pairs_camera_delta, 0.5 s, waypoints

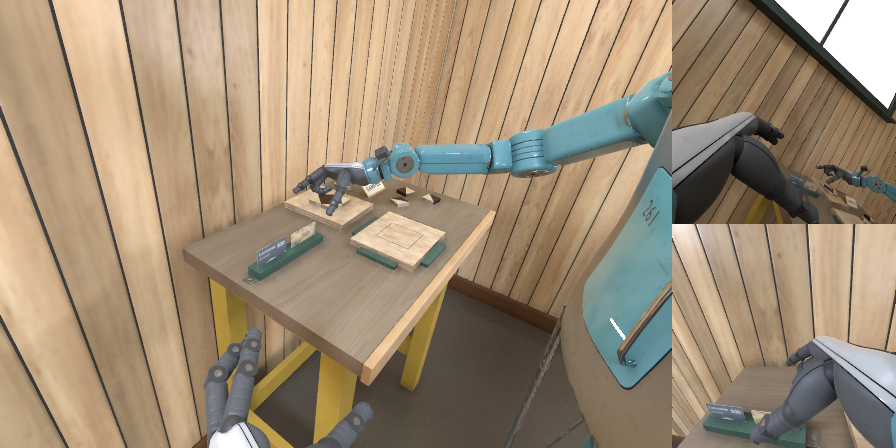R -51 -56 815, -63 75 -18, -71 -47 52, 67, tips 16 -8 124, 15 104 124, 6 43 74. L -28 138 316, 30 -34 89, 86 50 -10, 96, tips 15 12 123, 21 -106 124, 4 -106 125. Base. Camera 476, 8 -87 -49

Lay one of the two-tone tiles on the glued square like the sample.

R: position x=+53 y=-7 z=+34 rotation rx=-2.6 ry=+18.2 rz=+9.6 grip=-20 thumb thumb_x=+0 thumb_y=+14 thumb_z=+1 index index_x=+0 index_y=-14 index_z=+1 middle middle_x=+0 middle_y=+0 middle_z=+0 | L: position x=+0 y=+0 z=+0 | base forward=+0 left=+0 turn_left=+0.0
